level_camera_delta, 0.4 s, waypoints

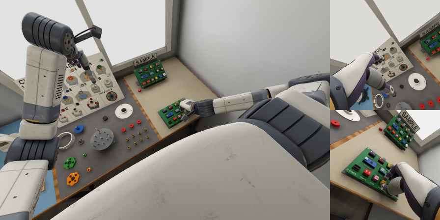R 114 655 370, 0 100 0, -53 0 85, 0, tips 15 37 124, 16 58 124, 7 45 63, -10 43 56, -22 42 51. L -312 352 397, 0 100 0, 53 0 -85, 96, tips 15 12 123, 21 -106 124, 4 -106 125, -13 -107 122, -28 -104 102. Base. Camera 689, 0 86 52, 100 0 0

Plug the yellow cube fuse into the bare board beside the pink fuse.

R500513501500500500500t503526488i505476488m500499500r500499499l501500500 L500501502500500500500 B500500500
